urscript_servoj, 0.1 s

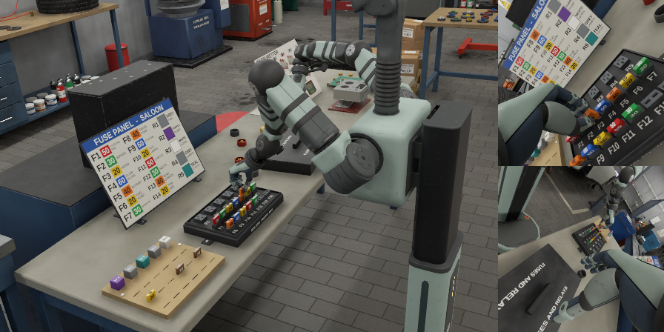R joints 124 40 11 45 4 -96 -125, 520 -427 196, 0 0 -100, -14 99 0, 81, tips 13 -10 103, 18 89 104, 3 90 105, -11 90 102. L joints 137 2 39 124 43 18 22, 474 78 103, 4 1 -100, -100 -4 -4, 2, tips 12 -31 104, 20 -46 105, 5 -47 105, -8 -35 47. Torso joints 721. Base. Camera -356 1321 920, 48 -75 -44, -86 -51 -6
servoj([2.1571, 0.6982, 0.1967, 0.7873, 0.0661, -1.6702, -2.1805]) # right
rq_move(0) # right
set_thumb([0.013, -0.010, 0.103]) # right
set_index([0.018, 0.089, 0.104]) # right
set_middle([0.003, 0.090, 0.105]) # right
set_ring([-0.011, 0.090, 0.102]) # right
servoj([2.3935, 0.0342, 0.6788, 2.1601, 0.7548, 0.3125, 0.3824]) # left
rq_move(247) # left
set_thumb([0.012, -0.031, 0.104]) # left
set_index([0.020, -0.046, 0.105]) # left
set_middle([0.005, -0.047, 0.105]) # left
set_ring([-0.008, -0.035, 0.047]) # left
set_torso([0.721])
set_base([0.000, 0.000, 0.0000])

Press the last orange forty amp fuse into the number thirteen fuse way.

servoj([2.1581, 0.6977, 0.1968, 0.7879, 0.0666, -1.6705, -2.1799]) # right
servoj([2.3738, -0.1113, 0.7844, 2.0828, 0.8372, 0.2465, 0.5179]) # left
rq_move(255) # left
set_thumb([0.015, -0.047, 0.098]) # left
set_index([0.018, -0.037, 0.102]) # left
set_middle([0.005, -0.039, 0.101]) # left
set_ring([-0.008, -0.035, 0.046]) # left
